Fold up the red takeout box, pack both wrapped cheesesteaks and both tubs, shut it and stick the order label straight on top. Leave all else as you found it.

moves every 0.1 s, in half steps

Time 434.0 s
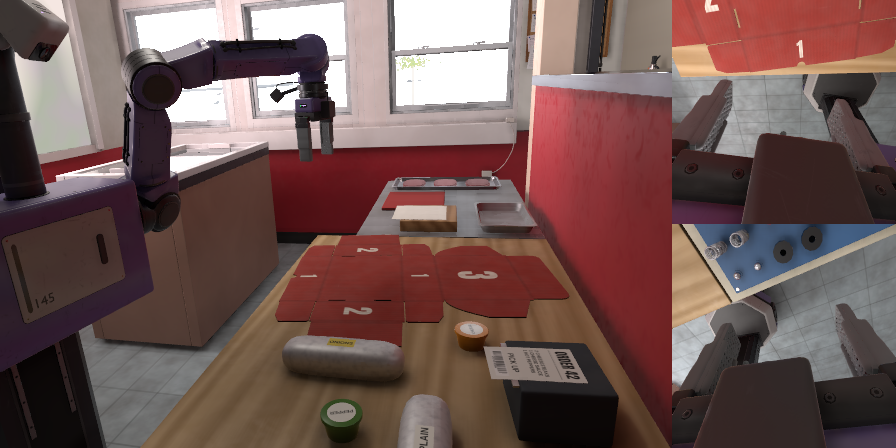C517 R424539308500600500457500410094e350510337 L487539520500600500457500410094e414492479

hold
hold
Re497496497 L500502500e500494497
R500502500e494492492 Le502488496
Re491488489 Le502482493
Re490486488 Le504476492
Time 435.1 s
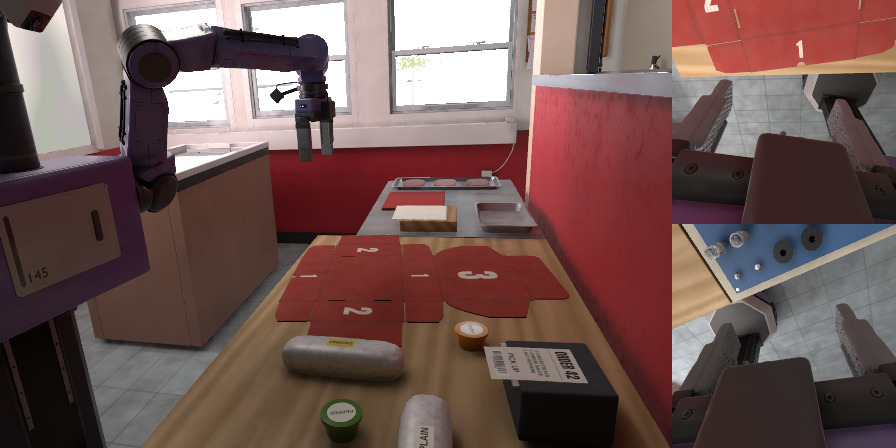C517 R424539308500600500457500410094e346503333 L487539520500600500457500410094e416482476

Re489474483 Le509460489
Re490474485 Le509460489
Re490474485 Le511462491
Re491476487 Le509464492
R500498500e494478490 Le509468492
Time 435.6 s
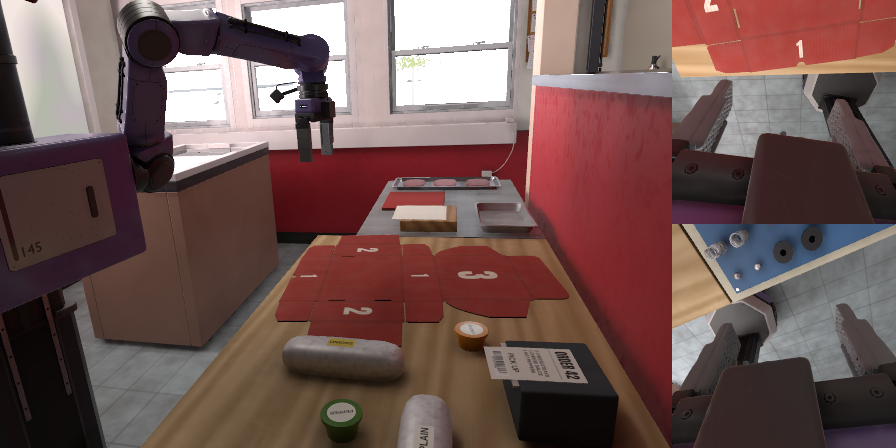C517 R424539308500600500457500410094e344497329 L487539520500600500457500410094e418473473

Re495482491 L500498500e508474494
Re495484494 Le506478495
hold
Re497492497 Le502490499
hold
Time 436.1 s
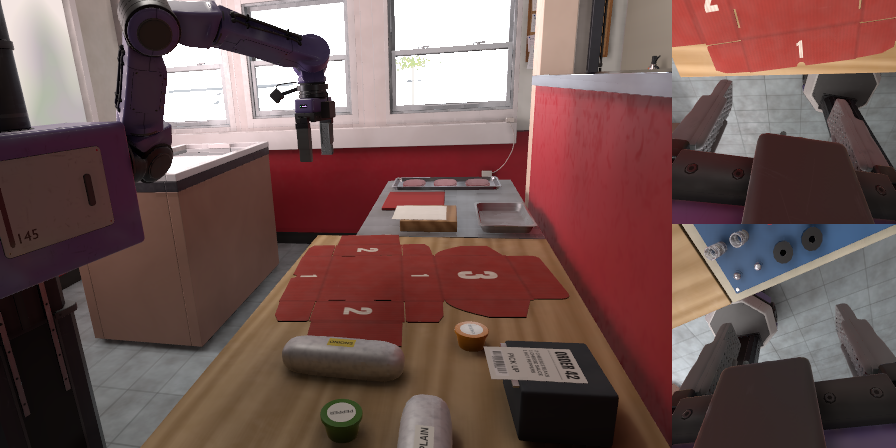C517 R424539308500600500457500410094e343494328 L487539520500600500457500410094e420468472

hold
hold
hold
Le497496505
Le490484522
Le483476538
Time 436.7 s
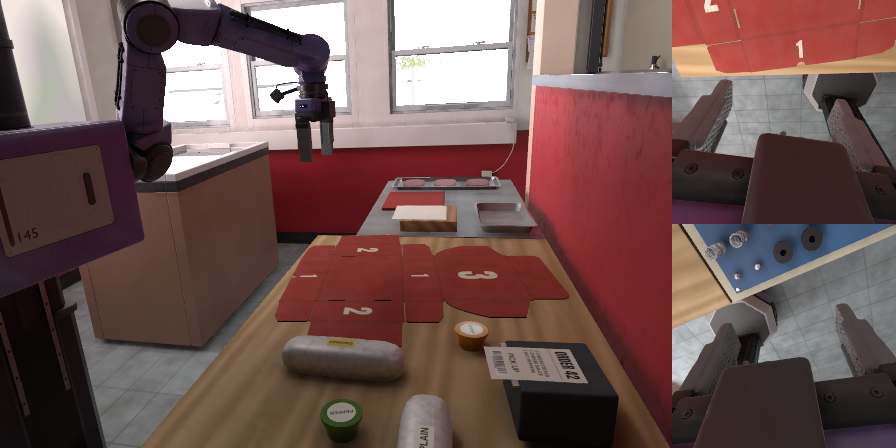C517 R424539307500600500457500410094e343494328 L487539520500600500457500410094e419467474

R498498501 Le479474544
hold
hold
hold
hold
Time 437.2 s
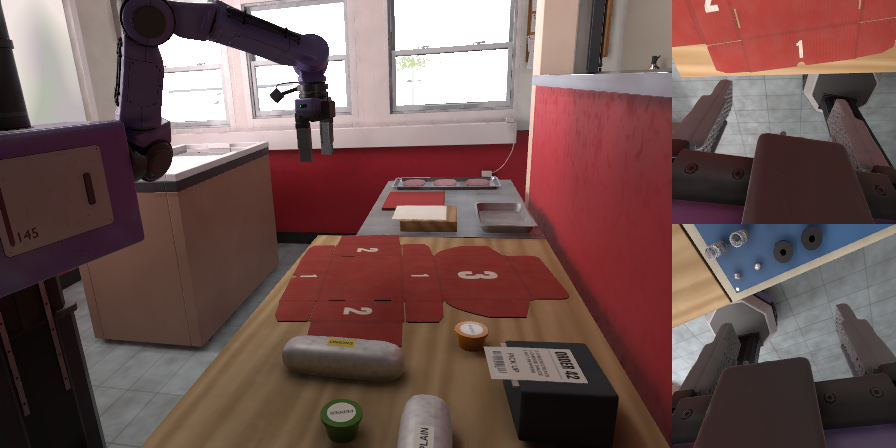C517 R424539308500600500457500410094e343494328 L487539520500600500457500410094e416464479

B500500502
B500500506
B500500514
B500500522
R503500503 L500500503 B500500529
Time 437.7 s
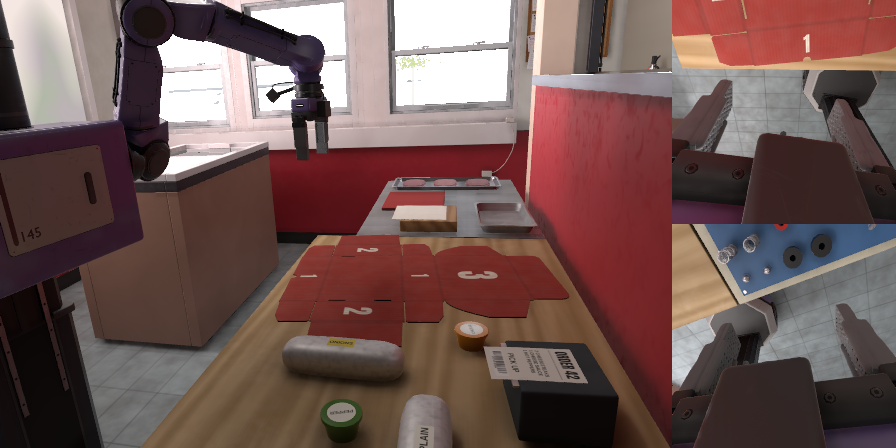C517 R431539311500600500461500408094e348494327 L483539526500600500461500408094e415464481

B500500536
B500500543
R501498502 B500500549
L500500503 B500500554
B500500560
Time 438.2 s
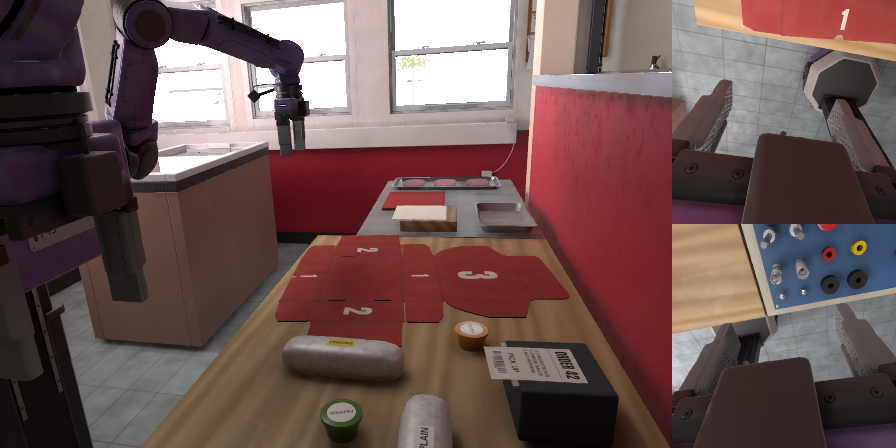C517 R455539327500600500478500402094e369494329 L469539549500600500478500402094e410463492

R501500502 B500500565
L498500501 B500500570
B500500573
L498500501 B500500577
B500500580
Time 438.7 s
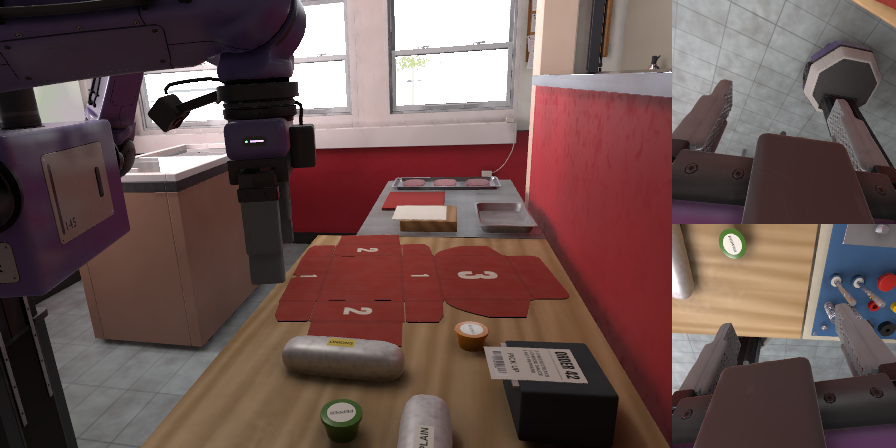C517 R486539360500600500505500400094e401494338 L439539577500600500505500400094e398463506

L498500501 B500500583
B500500584
B500500585
B500500585
B500500585
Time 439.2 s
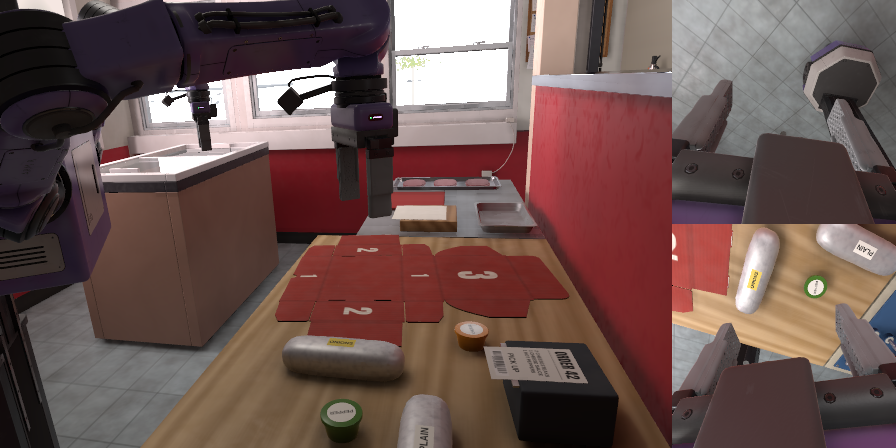C517 R508539407500600500536500407094e435494359 L397539598500600500536500407094e380463518

B500500584
B500500583
B500500580
B500500577
B500500574
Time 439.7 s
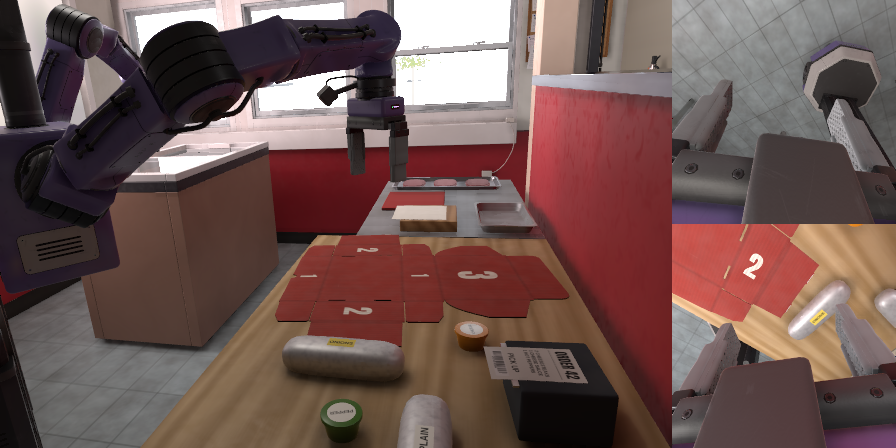C517 R516539455500600500562500421094e460494388 L352539605500600500562500421094e360463524

B500500570
B500500565
B500500560
B500500555
L502498499 B500500549
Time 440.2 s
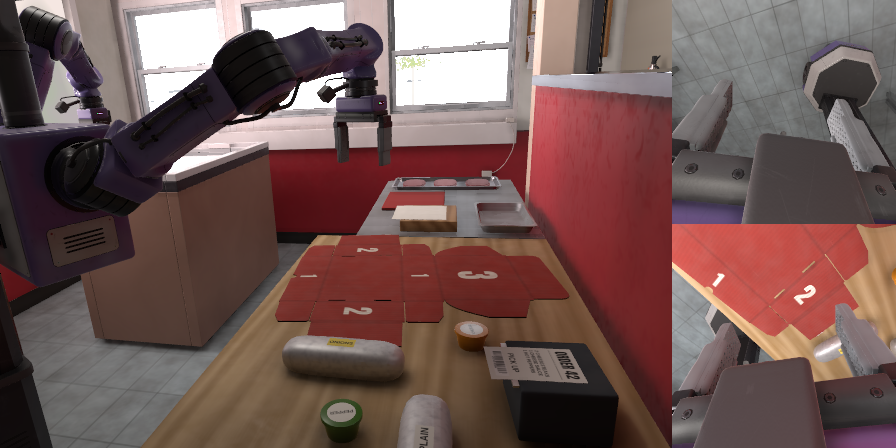C517 R511539493500600500578500437094e473494416 L318539601500600500578500438094e343463524

B500500542
R500500497 B500500535
L503500500 B500500528
B500500522
B500500515
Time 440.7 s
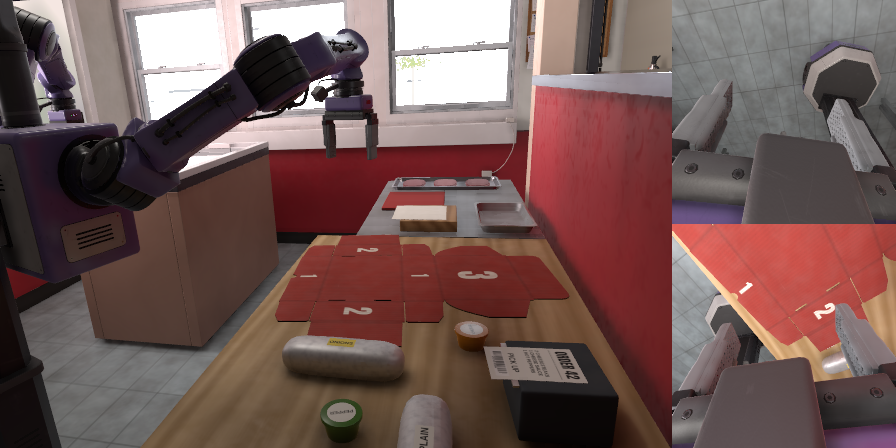C517 R506539510500600500585500447094e477494431 L302539597500600500585500447094e335463522

R500500497
B504500501
L502498499 B513500499
R504500502 B525500499
B537500499
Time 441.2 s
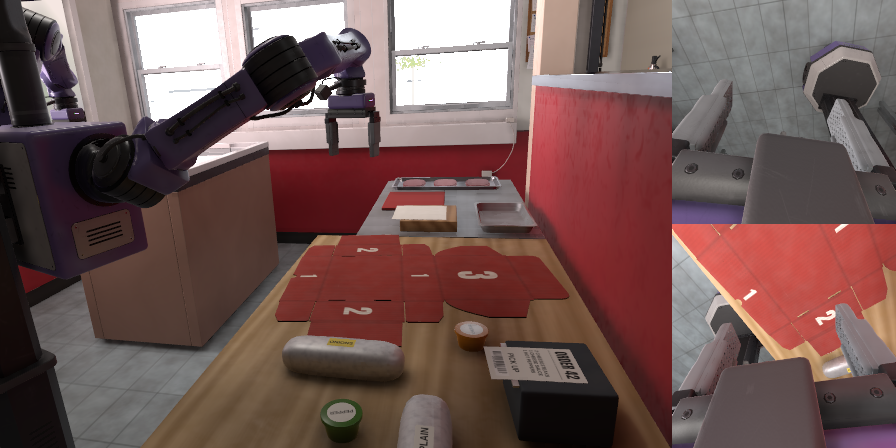C517 R509538516500600500585500447094e480494437 L304538601500600501585500447094e337463526

B548500499
B556500499
B561500499
B564500498
L500500500 B566500498
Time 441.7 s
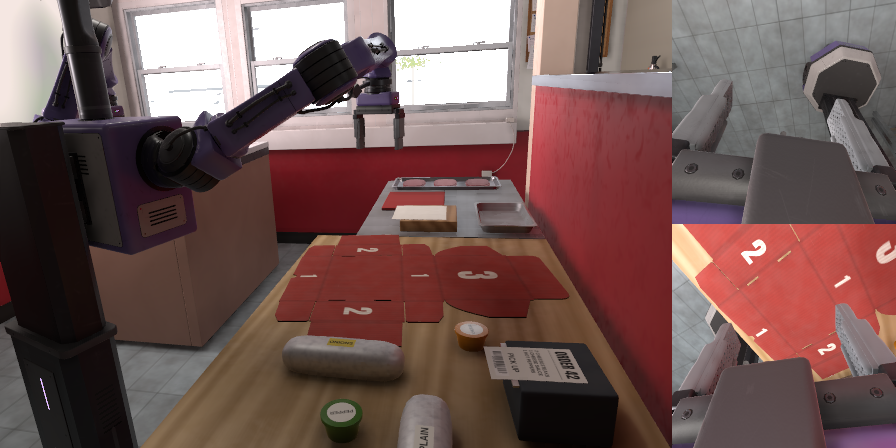C517 R526538543500600500585500447094e495494462 L322538629500600500585500447094e353463552

B565500498
B561500499
B554500499
B546500499
B536500499
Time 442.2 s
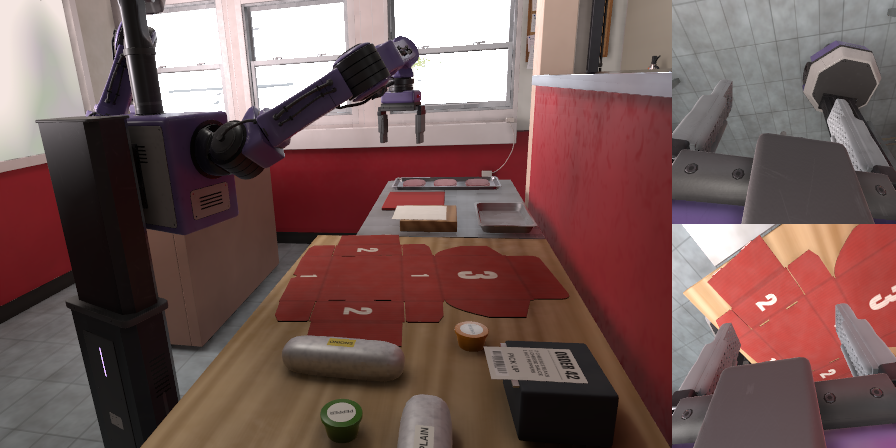C517 R543539568500600500584500446094e512494488 L339539655500600500585500447094e370464578

B525500499
B513500500
B504500498
B499500492
B499500483
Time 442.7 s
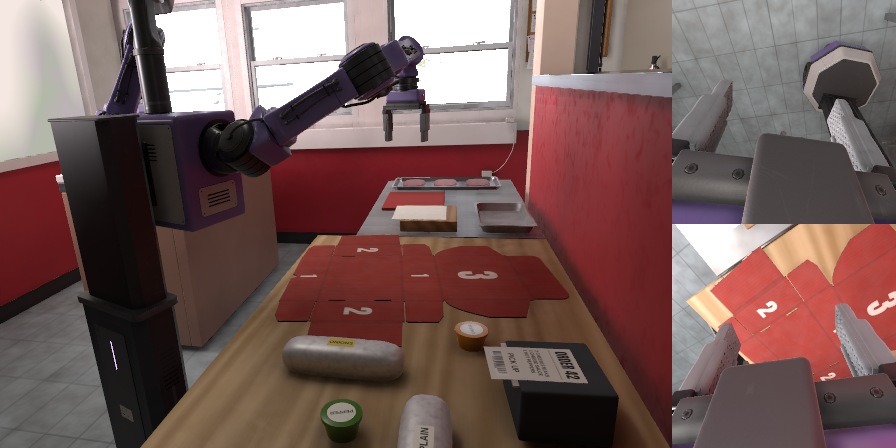C517 R545538568500600500583500445094e515494492 L343539659500600500584500445094e374464584

B500500473
R504504499 B500500465
L507500502 B500500457
B500500450
L500498497 B500500442
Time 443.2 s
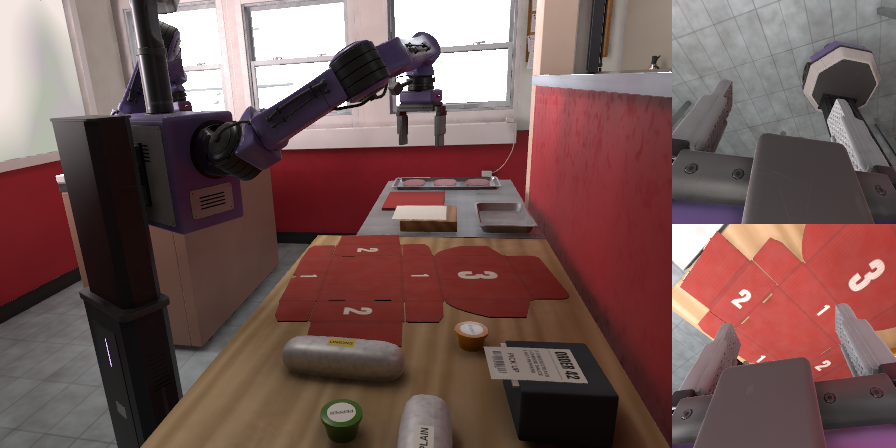C517 R552539544500600500574500433094e511494475 L366539665500600500574500433094e384464585

R499498496 B500500436
B500500431
B500500427
L502500499 B500500423
B500500419
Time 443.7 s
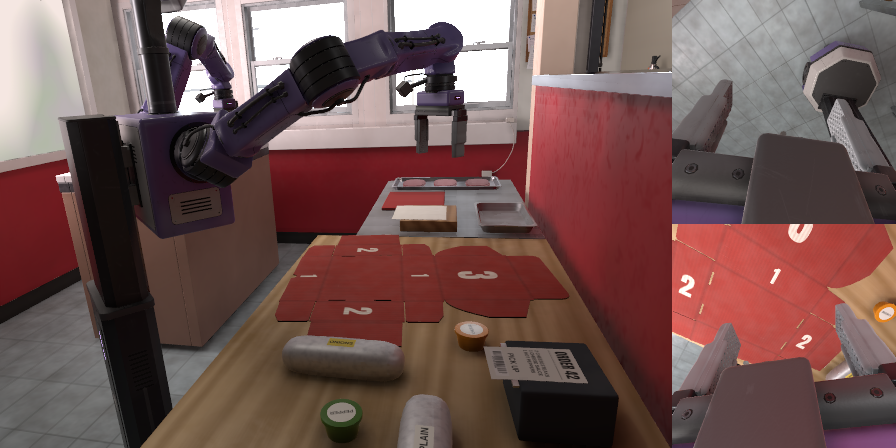C517 R553539499500600500553500415094e495494445 L407539666500600500554500416094e402464585

B500500417
B500500416
B500500417
B500500417
B500500419
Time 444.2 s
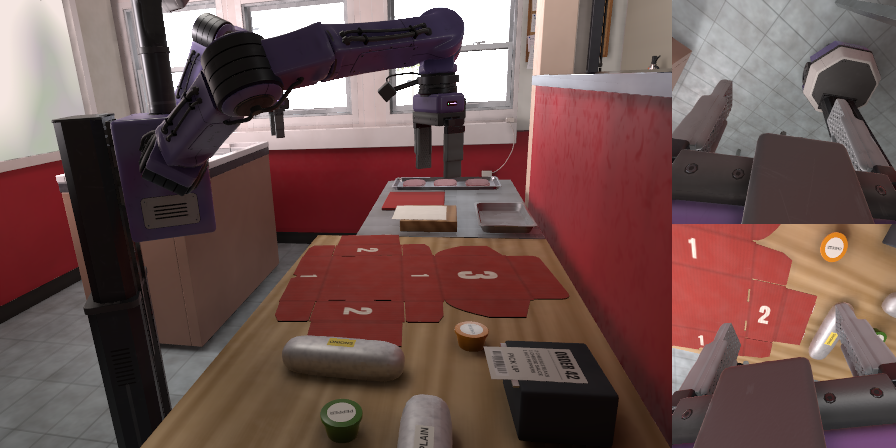C517 R540539450500600500525500403094e468494416 L452539653500600500525500403094e422464578

B500500422
B500500426
B500500430
B500500435
B500500441
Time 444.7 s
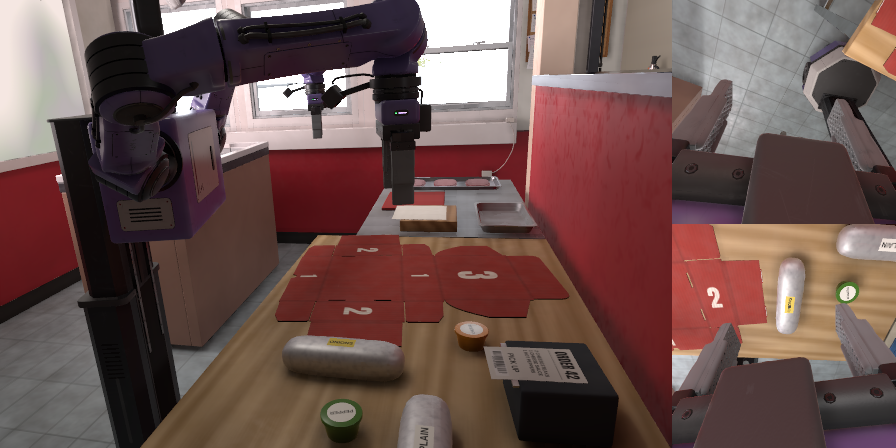C517 R518539413500600500499500400094e438494398 L486539632500600500499500400094e438464567

B500500448
L500500503 B500500456
R501498502 B500500464
R503498503 L498500504 B500500472
B500500480
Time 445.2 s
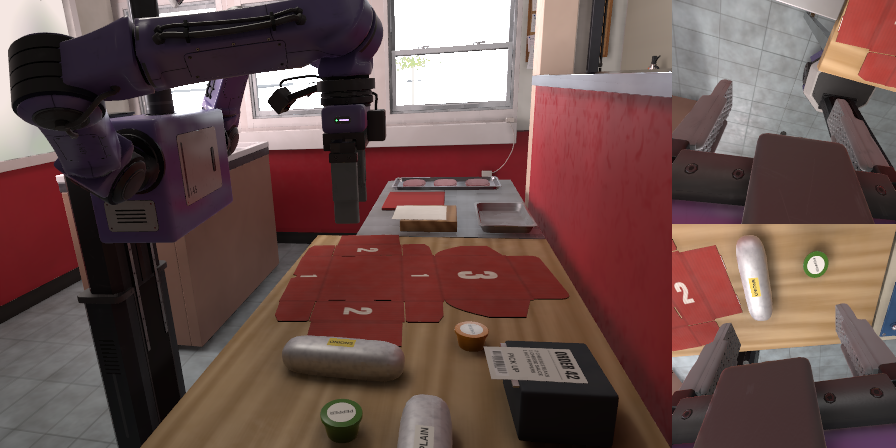C517 R502538396500600500485500401094e420494392 L501538618500600500485500401094e445464559

B500500489
R501500504
hold
L500502503
R500500500
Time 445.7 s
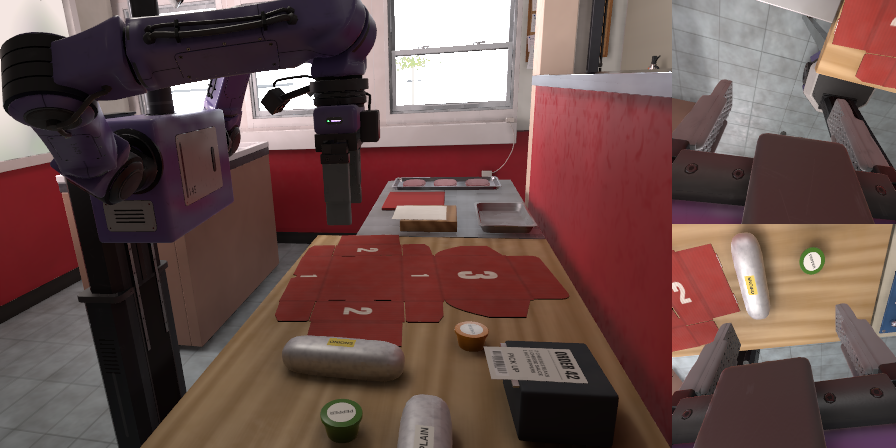C517 R501538395500600500483500401094e417494392 L502539617500600500484500401094e446463558

hold
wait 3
L498502501
L493510501498498504500
L483524499496496511500e504498517
L468544496493492519500e507496533
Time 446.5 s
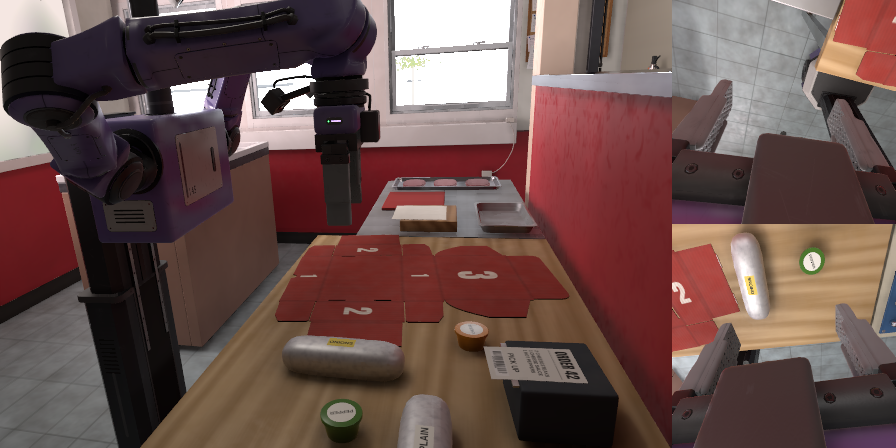C517 R501539395500600500484500401094e417494392 L501541617497600499485499401094e446464559

L454562495489488527500e509494548
L438578489487486537500e513496562
L425588482488488544500e515500576
L416592475490490550500e514504588
L409590467493494553500e515508598
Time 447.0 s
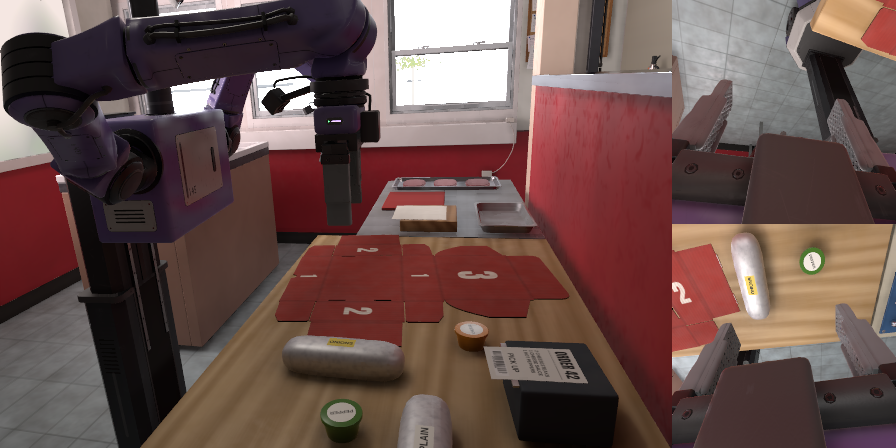C517 R501539395500600500484500401094e417494392 L486559614468594488497486401094e449463574

L407586461496500554500e514516609
L410580459497508549500e512526616
L418572456501514541500e507536620
L433566455506520532500e503546621
L451560455510526518500e499556619
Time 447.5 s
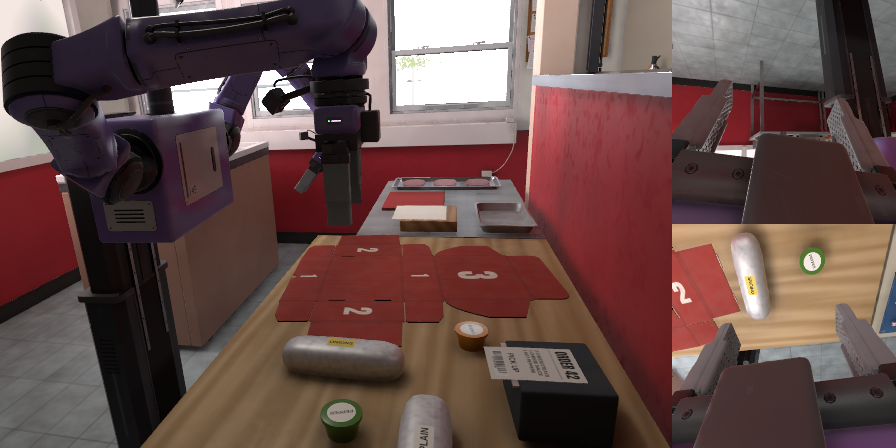C517 R501538395500600500484500401094e417494392 L466577603435576491496484401094e451469601

L473554452510528502500e493566616
L494548450510526487500e488574610
L514544446508522472500e484582602
L532536442506514461500e483586591
L548524439502508453500e479588581
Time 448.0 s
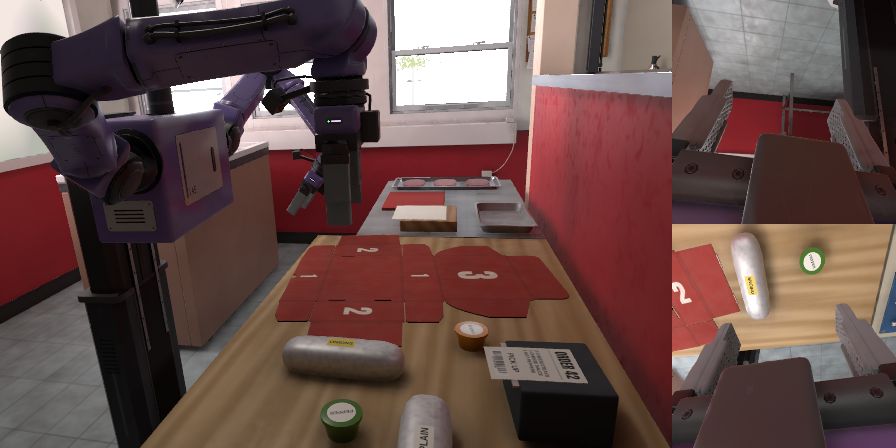C517 R501538395500600500484500401094e417494392 L466589591444582509476494403094e448487625

L559512440499500449500e477586569
L565502440496494446500e478586561
L566492444493488446500e478578548
L562484453490484451500e479568537
L556478461491484458500e482558528
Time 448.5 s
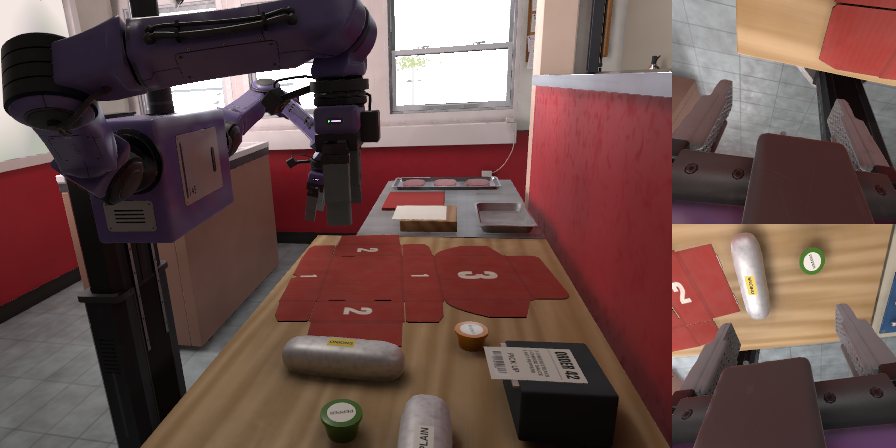C517 R501539395500600500484500401094e417494392 L480589578482598506480502402094e443505638

L545478470490486467500e484548521
L533482480492490475500e489540515
L519490489496494485500e492526512
L509496495
L502500499499498498500
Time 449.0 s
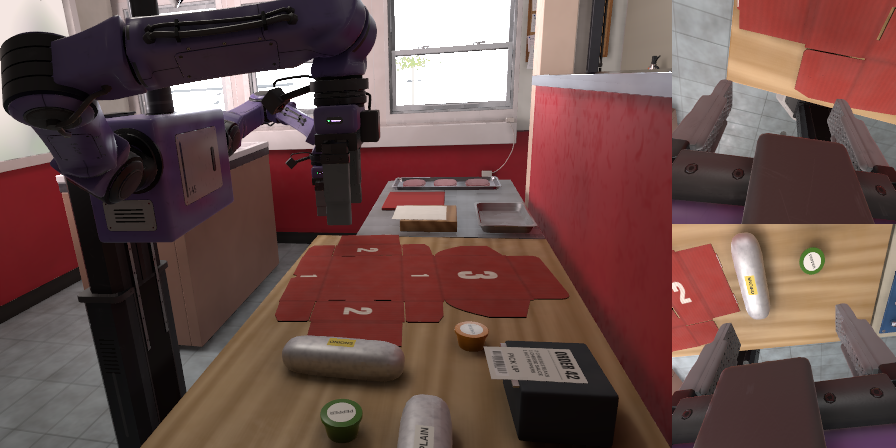C517 R501538395500600500484500401094e417494392 L487585574500600500488500401094e441513641

L500500500
hold
hold
R500500500
R500506497496496501500
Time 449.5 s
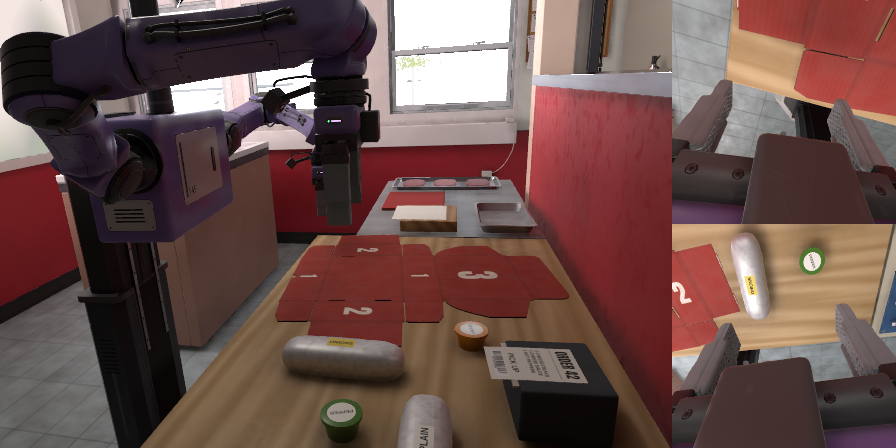C517 R501539395500600500484500401094e417494392 L487585574500600500488500401094e441514642

R502518493487490503500
R504530489477480507500
R506542482465472511500
R507550478456462516500
R511556473447450518500e530492517
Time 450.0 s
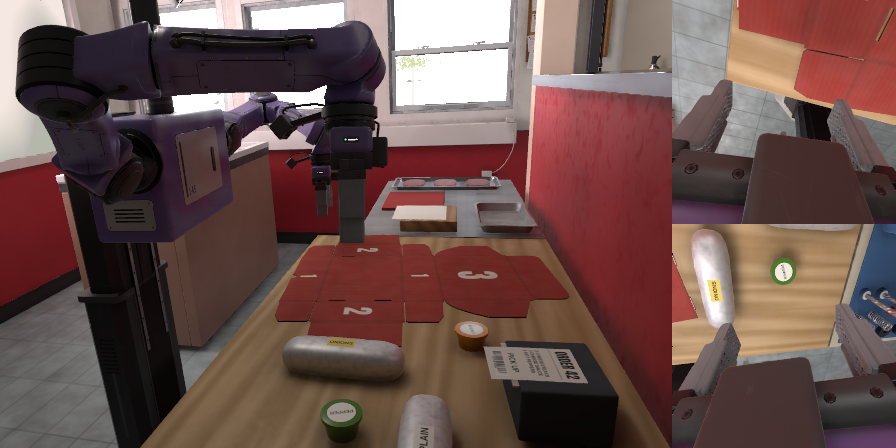C517 R502547392495597474506475403094e421492394 L487585574500600500488500401094e441514642

R515558471441436524500e534494518
R522558473435424529500e538494523
R533554477431410533500e542490528
R548550491427396538500e544492531
R567546514427380544500e543492532
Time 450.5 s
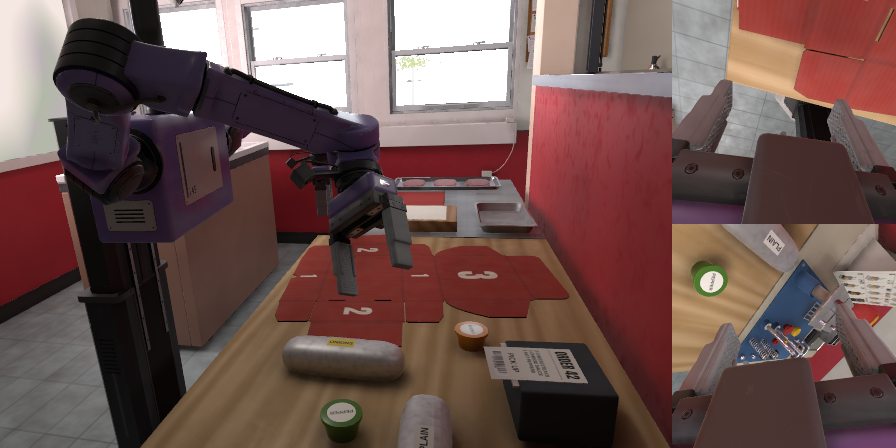C517 R510560387510568428570443456094e430490400 L487585574500600500488500401094e441514642

R588544551427364546500e541494533
R606538594430350544500
R609528635437346540500
R598518666446350532500
R579506682453356524500
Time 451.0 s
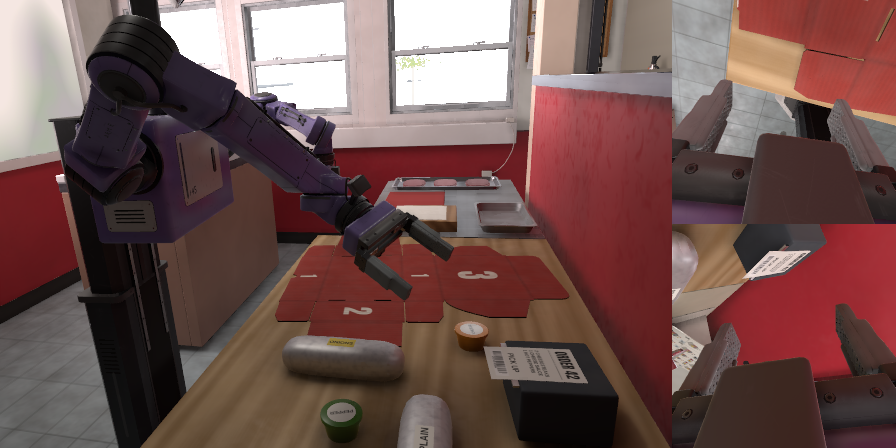C517 R532567414574545450563476574094e437489406 L487585574500600500488500401094e441514642

R552496692455362518500
R522488696455366512500
R490488695452368509500
R458494685450370506500
R428504669446372504500
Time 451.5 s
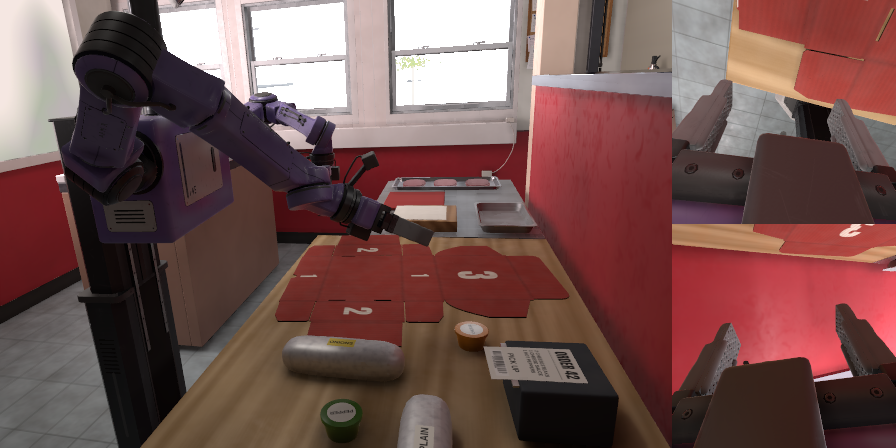C517 R532567458585548524465516592094e434488405 L487585574500600500488500401094e441514642

R403514648442374499500
R382524621441376498500
R371532589439380496500
R366538556438384495500e481498487
R369542525440388494500e483502486
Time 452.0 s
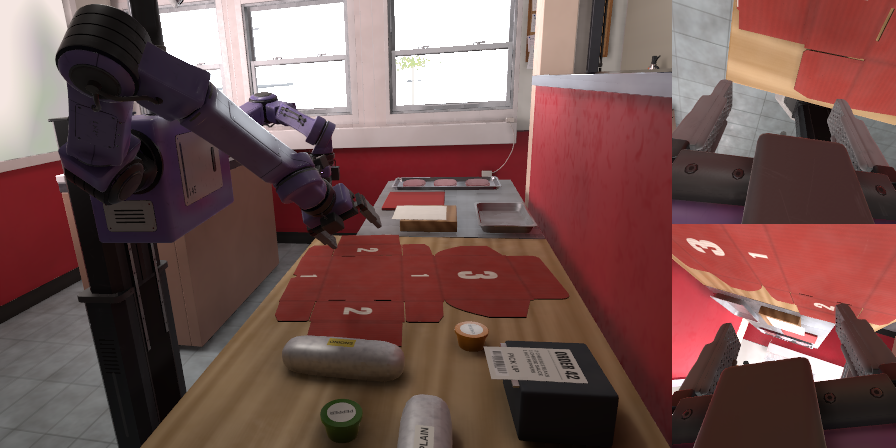C517 R503574481542569559412546509094e430486403 L487585574500600500488500401094e441514642

R378544496440394494500e484504487
R390542473441402495500e484502490
R406538454442408494500e487502490
R421530441445416494500e488500492
R437522432449424496500e488498495
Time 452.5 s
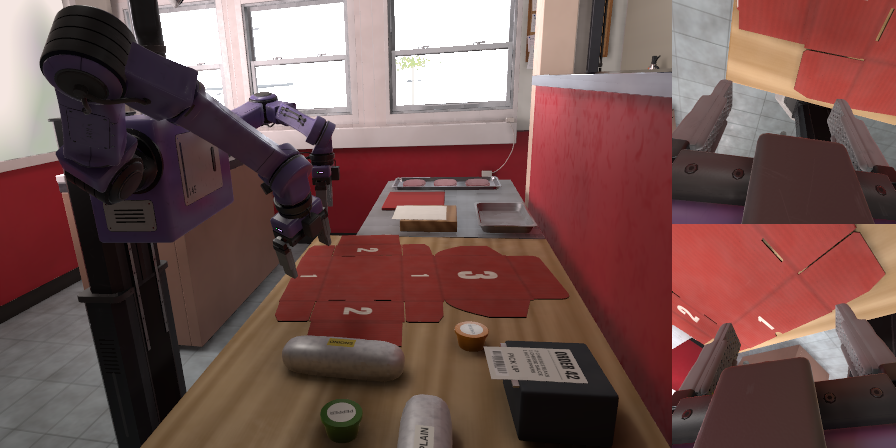C517 R480583472508592539440535428094e426487401 L487585574500600500488500401094e441514642

R452516428452432496500e490498498
R465512430456442498500e493498498
R477506436459450498500e496498498
R486500444465458499500e496498498
R491496452472466498500e494498500
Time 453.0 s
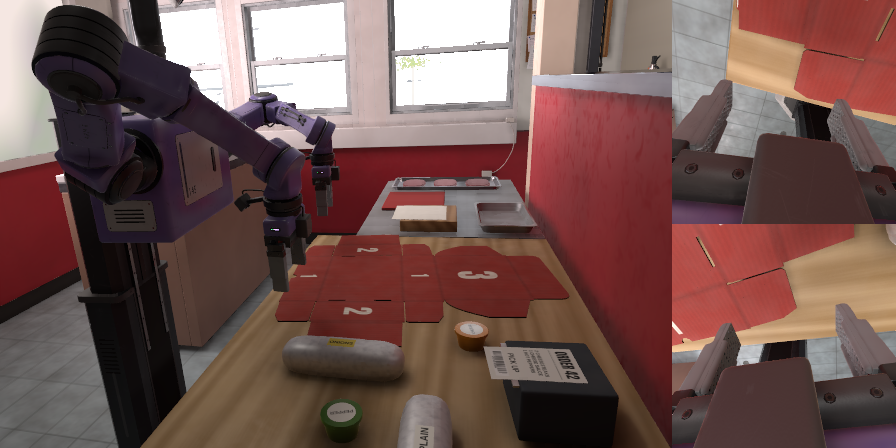C517 R473585456500600509478508403094e424487400 L487585574500600500488500401094e441514642

R495496463480476498500e494498500
R496496474486484499500e497498500
R498498486492492499500e501500502
hold
hold
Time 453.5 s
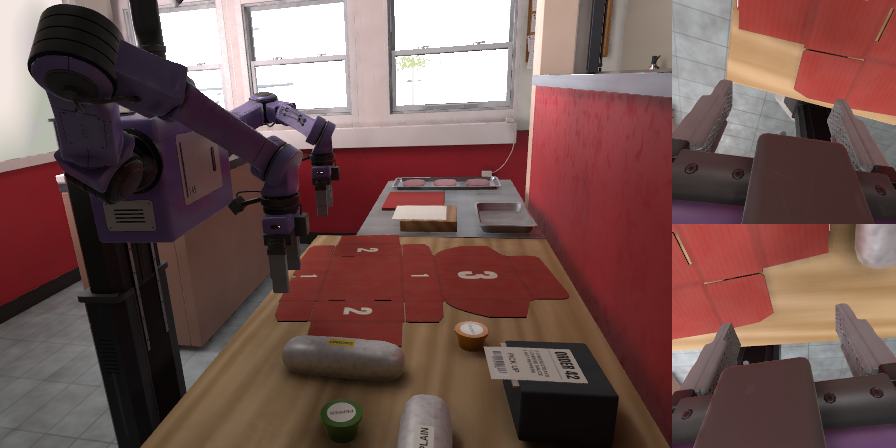C517 R473585452500600500488500401094e423486399 L487585574500600500488500401094e441514642

hold
R500530503500500500460 L500530497502500499460e510512499
R501562504500500500460 L499560496502500499460e522510492
R501580504498500501460 L499580496500500500460e526506491
R504576505500500500460 L502576496500500500460e533494483
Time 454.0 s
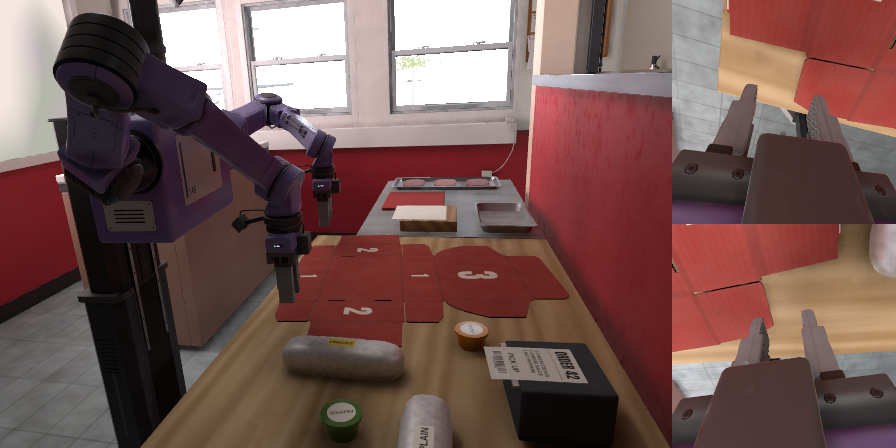C517 R473596453500600499488499401020e430489401 L487596573500600500488500401037e444515641

R501572504500500500466 L502572496500500500460e537486479
R498566504 L499566496500500500479
R498546501 L499544496
L499520498
L500504500499502498500
